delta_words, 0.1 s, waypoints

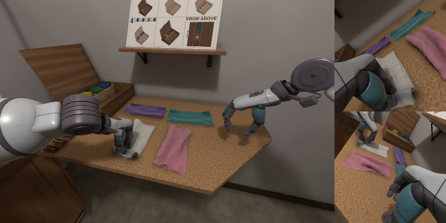R 269 318 394, 0 100 0, -80 0 60, 40, tips 21 28 153, 30 88 155, 6 88 154. L -168 405 390, -1 100 1, -25 0 -97, 5, tips 21 -38 154, 30 -61 154, 6 -65 155. Base. Head 10 32. Camera 1326, 0 52 85, 100 0 0

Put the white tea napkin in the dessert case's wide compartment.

R down 1 away 1 tipaway 0t500500500i500500500m500500500 L down 3 away 3 cw 1 close 5t501486497i500506498m500504499 B500499500 E495499
